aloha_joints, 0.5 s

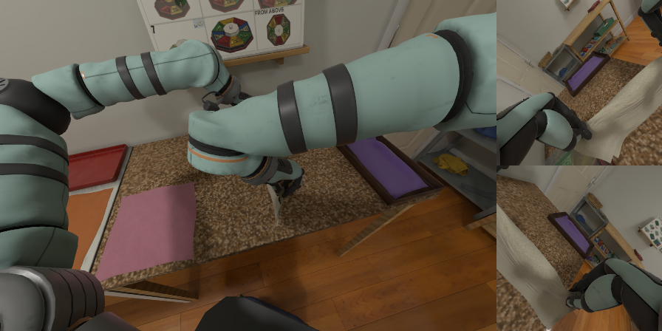R joints 133 19 -89 99 -126 133 -69, 397 53 960, 0 0 -100, 54 -84 0, 0, tips 13 33 105, 18 43 106, 4 40 105. L joints 105 76 -79 103 127 -61 7, 553 164 982, 0 -1 -100, -54 84 -1, 0, tips 10 -42 99, 16 -30 100, 4 -49 104. Torso joints 157. Base. Head 20 36. Camera 200 34 1266, 60 28 -75, 33 -94 -8
[1.832, 1.329, -1.378, 1.798, 2.220, -1.072, 0.122, 0.00, 0.010, -0.042, 0.099, 0.016, -0.030, 0.100, 0.004, -0.049, 0.104, 2.323, 0.323, -1.554, 1.732, -2.195, 2.325, -1.211, 0.00, 0.013, 0.033, 0.105, 0.018, 0.043, 0.106, 0.004, 0.040, 0.105, 0.157, 0.000, 0.000, 0.000, 0.351, 0.621]

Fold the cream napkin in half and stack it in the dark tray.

[1.832, 1.332, -1.377, 1.801, 2.221, -1.072, 0.121, 0.00, 0.016, -0.059, 0.089, 0.015, -0.019, 0.093, 0.004, -0.041, 0.101, 2.326, 0.320, -1.553, 1.729, -2.194, 2.327, -1.211, 0.00, 0.015, 0.058, 0.095, 0.016, 0.027, 0.098, 0.004, 0.034, 0.101, 0.157, 0.076, -0.123, -0.002, 0.352, 0.621]
